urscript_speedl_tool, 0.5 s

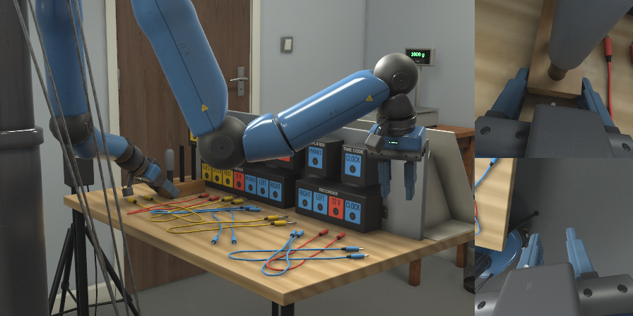R 298 288 1192, 12 97 23, 89 0 -45, 34. L -216 478 1970, 53 67 52, 70 0 -72, 66. Base. Camera 500, 0 19 98, 100 0 0

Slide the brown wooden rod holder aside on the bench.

speedl(in_tool([0.000, 0.000, 0.000, 0.00, 0.00, 0.00]), a=5) # right
rq_move(163) # right
speedl(in_tool([0.000, 0.001, -0.001, 0.00, 0.00, 0.01]), a=5) # left
rq_move(101) # left
set_base([0.000, 0.000, 0.000])
